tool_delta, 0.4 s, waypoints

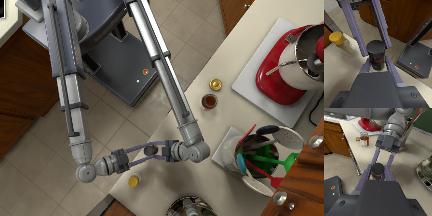R -54 841 -34, 83 48 28, 34 -3 -94, 37. L -41 898 -31, -70 72 0, -3 -3 100, 41. Camera 1887, 0 99 16, 100 0 0

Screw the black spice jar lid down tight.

R501499500478500519490 L501501500524500484490
